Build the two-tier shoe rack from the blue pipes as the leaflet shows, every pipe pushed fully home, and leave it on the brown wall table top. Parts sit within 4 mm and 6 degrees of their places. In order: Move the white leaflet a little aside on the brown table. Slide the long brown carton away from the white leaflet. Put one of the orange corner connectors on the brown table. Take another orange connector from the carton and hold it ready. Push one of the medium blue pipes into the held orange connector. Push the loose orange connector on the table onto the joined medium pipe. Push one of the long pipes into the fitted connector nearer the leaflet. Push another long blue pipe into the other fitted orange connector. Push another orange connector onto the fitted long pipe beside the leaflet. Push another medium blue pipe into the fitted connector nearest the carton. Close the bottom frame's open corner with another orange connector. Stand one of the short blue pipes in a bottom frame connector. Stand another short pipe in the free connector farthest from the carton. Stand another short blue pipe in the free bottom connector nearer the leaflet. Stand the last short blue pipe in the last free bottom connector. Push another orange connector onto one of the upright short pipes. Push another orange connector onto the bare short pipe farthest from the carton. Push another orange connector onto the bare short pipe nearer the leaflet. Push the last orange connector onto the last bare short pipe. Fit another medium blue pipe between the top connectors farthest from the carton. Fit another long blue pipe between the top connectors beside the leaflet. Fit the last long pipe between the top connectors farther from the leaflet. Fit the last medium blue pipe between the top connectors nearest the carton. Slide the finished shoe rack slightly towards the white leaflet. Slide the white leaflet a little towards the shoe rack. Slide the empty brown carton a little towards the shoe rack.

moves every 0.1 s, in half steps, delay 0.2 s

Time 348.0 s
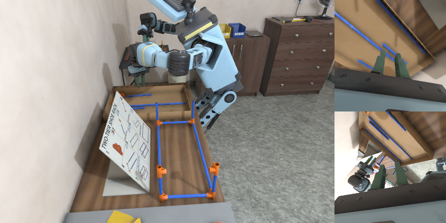C534 R465613631501571429566553554023e487605737 L457648541501600500413500451023e509590485

R506500517500550451500 L436536576502526501500
R506500517502550451500e520484521 L438536577502526501500
R506498517500550451500e521482519 L438538577501526503500
R506498517500550451500 L436536576499526502500
R508500518501548449500 L436536576500524500500
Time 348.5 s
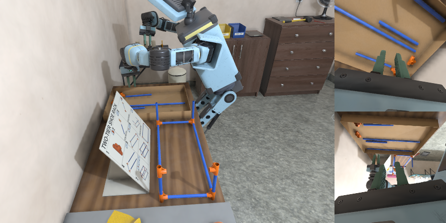C534 R466613635501571429598512513023e492601742 L440658563500600500403500475023e488592503

R506500517501548449500 L436536576502526501500
R507500516502550451500 L436536576501526503500
R507500516502550451500 L437536574499526502500
R506500517501546453500 L442538572499524502500
R507500516501540460500 L448540561501520503500
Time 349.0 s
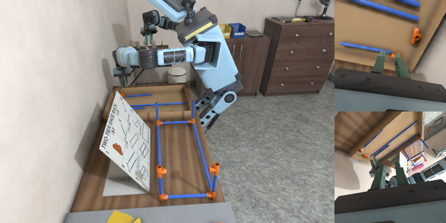C534 R468613640501571429588466467023e497599746 L423669584501600500400501499023e474600528

R505500508500524477500 L467544536502512501500
L486544514500506500500e495520530
R498500499501500498500e500496500 L495528502499502502500
R498498499e500494500
Re500496500
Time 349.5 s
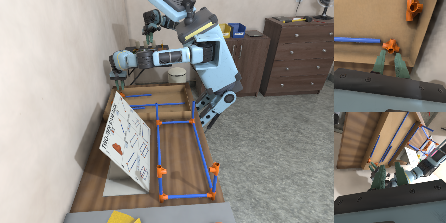C534 R469613642501571429572450451023e499598748 L415679593500600500400500510023e470606542

hold
hold
hold
hold
hold
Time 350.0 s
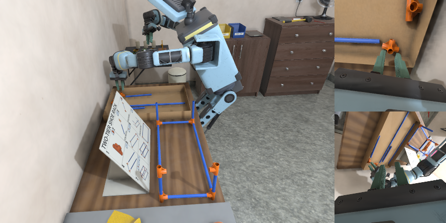C534 R469613642502571429572450451023e499597748 L415679593500600500400500510023e470606542

hold
L503502499
hold
L500500500
hold
L499508502500502500500
L497526501500504500500
L498536499500504500500
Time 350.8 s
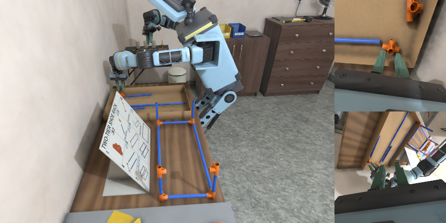C534 R469613642502571429572450451023e499597748 L415680593500600500400500510023e470606541

L498532499
L498520499500502500500
L500508500
L500502500
L500502500500500500477
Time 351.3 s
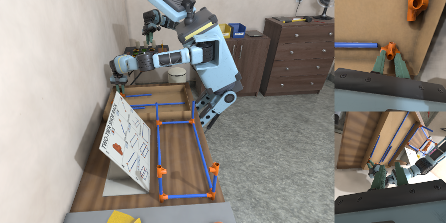C534 R469613642502571429572450451023e499597748 L415687593500600500401500513023e470611543

hold
hold
hold
hold
hold
R492522486 L501484498
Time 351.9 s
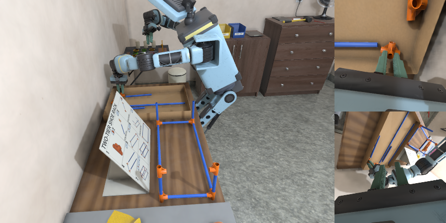C534 R469613642502571429572450451023e499597748 L415686593500600500401500513016e470610543

R484546470 L503460499
R479564455500498500500 L507444503504506500500
R476574450 L521446508511518500500
R478572451 L541446516520536503500
R481564454e469522469 L562446524528552506500
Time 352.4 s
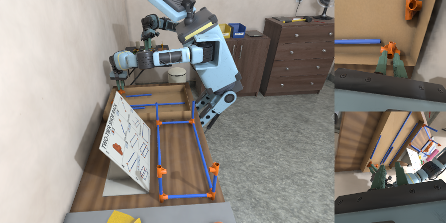C534 R465626633503571429572450452023e492603742 L417676594500600504402499519016e471605538

R490552460e474514473 L571448527532558510500
R498538467 L573450528534560513500
R500520483500500500500 L575452529534560517500
R500504494 L575450529534560522500
R500500500 L575450529533558526500
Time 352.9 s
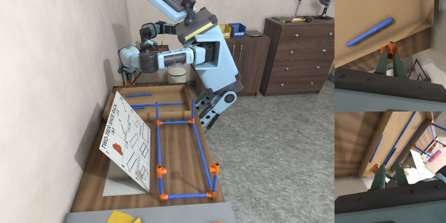C534 R463638624503571429572450452023e486607736 L436661601498594533426476563016e478603517

L575448529534556528500e533508448
L575450529533554532500
L572450526531550536500
L564454523530544533500
L550464520523534528500
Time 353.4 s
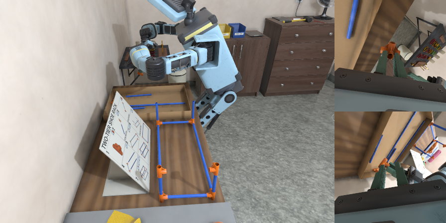C534 R463638624502571429572450452023e486607736 L456647608497579562477439576016e487606503

L528480511513518516500
L509494504
hold
hold
R505510487499498502500 L500500500500500500500
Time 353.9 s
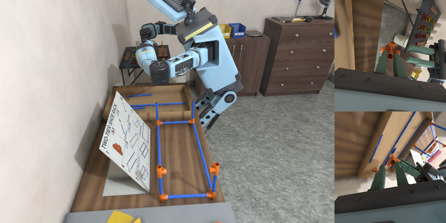C534 R462638624502571429572450452023e486607736 L463642611498571571497429571015e490609499

R508518473499496502500
R508520473
R504516478
R504514484
R501514486
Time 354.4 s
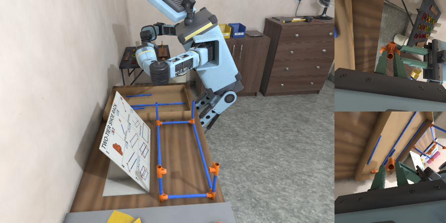C534 R464642618503570429573450454023e483609732 L463642611498571571497429571015e490609499

hold
hold
hold
R502500501500500500477
hold
hold
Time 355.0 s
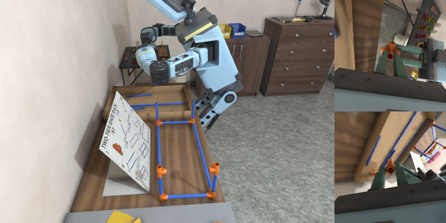C534 R464644616503570429573450454023e482610730 L463642611498571571497429571015e490609499

hold
hold
hold
L500500500500500500510
hold
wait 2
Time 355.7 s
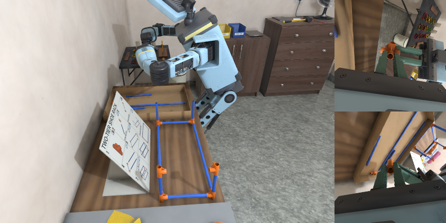C534 R464644617503570429573450454015e482610730 L463642611498571571497429571016e490609499

R499496502 L498494493
R499492508 L499480480
R499492508 L501470470
R500496504 L504468467
L503476475
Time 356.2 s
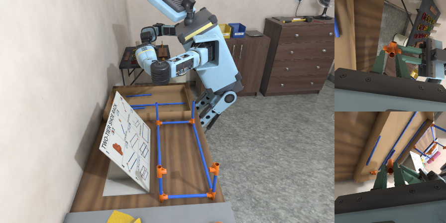C534 R464642618503570429573450454015e482610731 L463638607498571571497429571025e493607497

L500488489
hold
hold
hold
B500501500
B500503500
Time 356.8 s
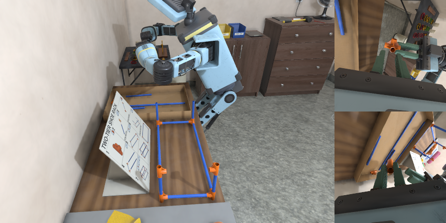C534 R464642618503570429573450454015e482610732 L464635604498571571497429571025e495606494

B499506500
B499509500
B499512500
B499515500
B499518500
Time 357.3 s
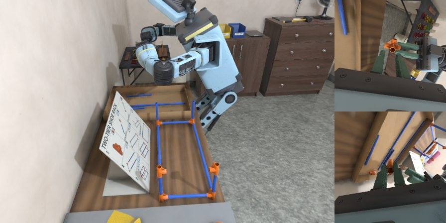C534 R465642614503570429573450454015e483610728 L464635600498571571497429571025e495606491

B498521500
B498523500
L501500498 B498525500
B498527500
B497530500
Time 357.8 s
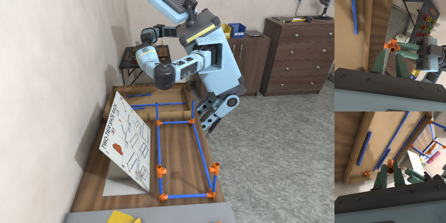C534 R466642602503570429573450454015e484610716 L465635588498571571498429571025e497606479

B497532500
B497534500
B497535500
B497536500
B497537500
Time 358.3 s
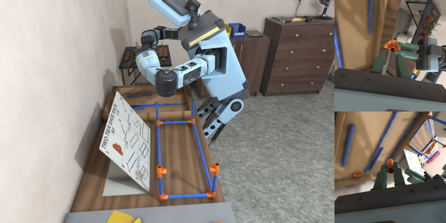C534 R468642584503570429573450454015e486610698 L468635570498571571497429571025e499606461

B497538500
B497538500
B497538500
B497538500
B497539500
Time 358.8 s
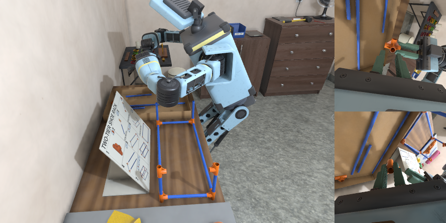C534 R470642563503570429573450454015e489610677 L470635549498571571497429571025e501606440

B497538500
B497537500
B497536500
B497535499
B497534499
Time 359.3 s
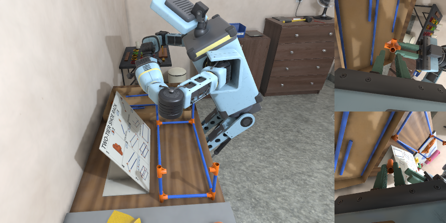C534 R473642543503570429573450454015e491610656 L472635528498571571497429571025e503606419

B497533500
B498531501
B498528500
B498525500
B498523500
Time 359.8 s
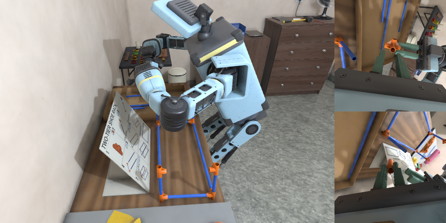C534 R475642525503571429573450454015e493610639 L474635511498571571498429571025e505606402

B498521500
B498519500
B499516500
B499513500
B499510500
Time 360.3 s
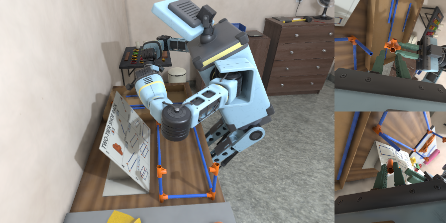C534 R476642514503571429573450454015e494610628 L476635500498571571498429571025e507606390

B499507500
hold
hold
hold
R500494496508482523500 L506486479
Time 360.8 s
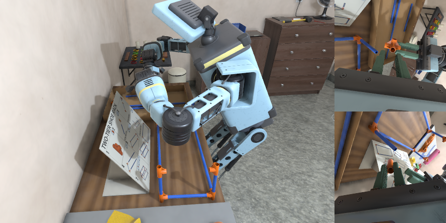C534 R477642511503571429573450454015e495610624 L476635497498571571498429571025e507606387

R500486489517464545500 L514472454
R499482485523454552500 L521460435
R499484487523452552500 L524454428
R498482489524450550500 L524450426
R499482487527448547500e477452455 L524452428
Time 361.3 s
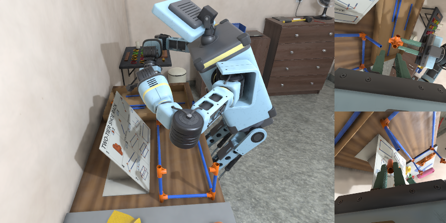C534 R476639508496580440597487477015e490603618 L480627484497571571498429570025e517604379

R499482487528448545500e480448452 L520460437
R499482487528446543500 L515472455
R497482490530444539500 L507486477
R497484490530444538500
R498488489531442536500 L500500500
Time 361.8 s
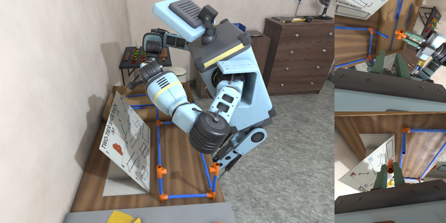C534 R476634505486590459591528531015e484591605 L484618470497571571498429570025e530601372

R498496489533446532500
R499516491524462520500
R500536496513480511500e494504483
R498528499e498504495
R500508500500498500500
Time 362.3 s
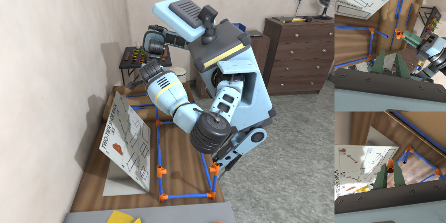C534 R475637503478594474562534571015e482586595 L484618469498571571498429571025e530601372

hold
R500500500
R501502503
R515510512
R529518520
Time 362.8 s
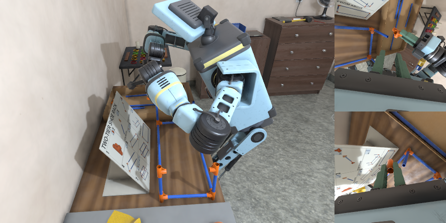C534 R475638503478594474561534571015e482586595 L484618470498571571498429571025e530601372

R534520524
R530518522
R518512514
hold
hold
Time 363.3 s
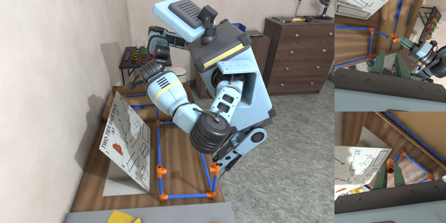C534 R482642508478594474561534571015e483588599 L484618470498571571498429571025e530601372

hold
R507500492502500501500
R515502484
R518504481
R515504482
R509504488
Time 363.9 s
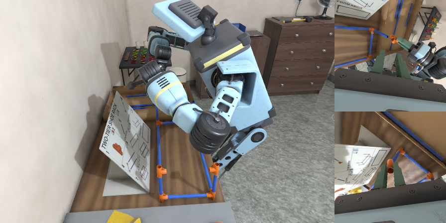C534 R484642506478594475561534571015e482587595 L484618470498571571498429571025e530601372

R502506494
R499506497
R498506499
R498506499
R498506499
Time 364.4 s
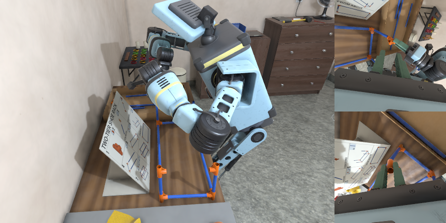C534 R486644504478594475561534571015e481588593 L484618470498571571498429571025e530601372

R497504497
hold
R499500497
R497498497502500501500
R495500496511500494500
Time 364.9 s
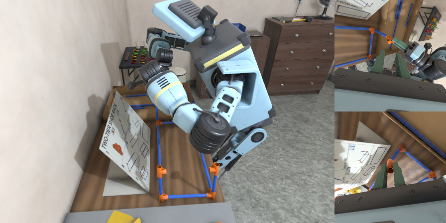C534 R485645503478594474561534571015e481589593 L484618470498571571498429571025e530601372

R496500494519500484500
R494500493523500479500
R494502493523500479500
R496502494522500481500
R498504495520500482500e497496458
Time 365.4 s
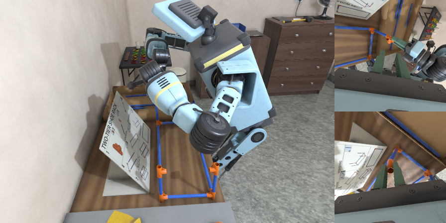C534 R484645502489599489564515575015e480587584 L484618470498571571497429571025e530601372

R499504497513500490500
R498504499
L500500500
hold
hold
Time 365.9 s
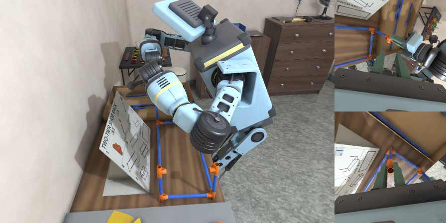C534 R483646501500600501565500576015e479587578 L484618470498571571497429571025e530601372

hold
R500504500
R500508500
R500510500
R500508500
R500506500
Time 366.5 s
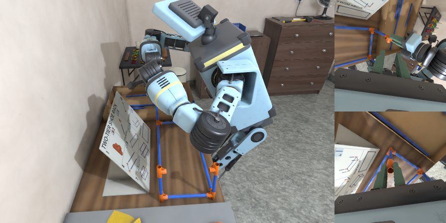C534 R483647501499600501565500576015e479588578 L484618469498571571498429571025e530601372

R500506500
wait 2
R499504502
R499500504500500500510
R499500504500500500508
hold
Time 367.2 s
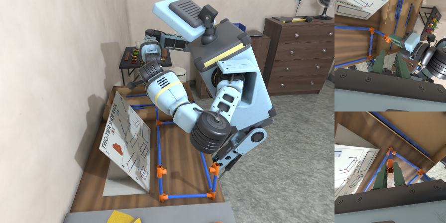C534 R483648501499600500565500576015e479588578 L484618469498571571498429571025e530601372

hold
R501496498
R501484498
R500468500
R500458500
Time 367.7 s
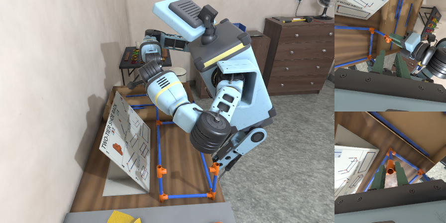C534 R483647501500600501565500576023e479587578 L484618469498571571498429571025e530601372

R500454500
R501456498
R501464498
R501480498
hold
